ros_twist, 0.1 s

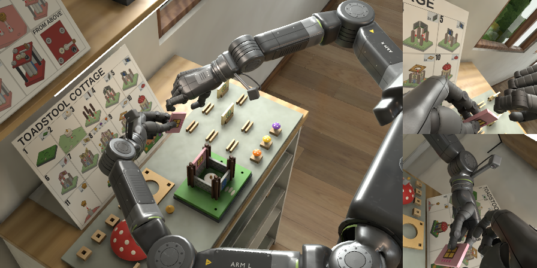R 566 -40 1071, 39 18 -90, 43 83 35, 31, tips 16 15 107, 16 79 109, 6 43 74, -10 40 64, -21 39 59. L 586 -12 1037, -46 -81 -38, -89 44 15, 2, tips 14 -37 124, 24 -53 126, 6 -55 125, -10 -42 58, -22 -41 52. Base. Camera 41 686 2014, 35 -55 -76, -84 -54 0

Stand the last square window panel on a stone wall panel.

right_twist: {linear: {x: -0.075, y: -0.080, z: 0.040}, angular: {x: 0.04, y: 0.11, z: 0.09}}
right_gripper: {position: 0.031}
right_thumb: {thumb_x: 0.000, thumb_y: 0.000, thumb_z: 0.000}
right_index: {index_x: 0.000, index_y: 0.000, index_z: 0.000}
right_middle: {middle_x: 0.000, middle_y: 0.000, middle_z: 0.000}
right_ring: {ring_x: 0.000, ring_y: 0.000, ring_z: 0.000}
right_little: {little_x: 0.000, little_y: 0.000, little_z: 0.000}
left_twist: {linear: {x: 0.000, y: 0.000, z: 0.000}, angular: {x: 0.00, y: 0.00, z: 0.00}}
left_gripper: {position: 0.000}
left_thumb: {thumb_x: 0.000, thumb_y: 0.000, thumb_z: 0.000}
left_index: {index_x: 0.000, index_y: 0.000, index_z: 0.000}
left_middle: {middle_x: 0.000, middle_y: 0.000, middle_z: 0.000}
left_ring: {ring_x: 0.000, ring_y: 0.000, ring_z: 0.000}
left_little: {little_x: 0.000, little_y: 0.000, little_z: 0.000}
cmd_vel: {linear: {x: 0.000, y: 0.000}, angular: {z: 0.00}}
